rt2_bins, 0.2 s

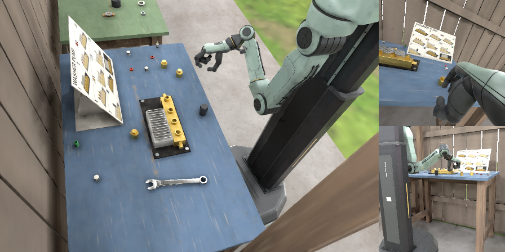R 231 -388 910, 39 17 -90, 82 -50 26, 14, tips 22 33 129, 23 80 131, 8 53 89, -13 48 80. Base. Camera 812 483 1817, -33 -51 -80, -91 41 11

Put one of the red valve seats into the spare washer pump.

0 102 103 122 130 123 129 224 128 128 128 128 128 128 128 128 128 128 128 128 128 128 128
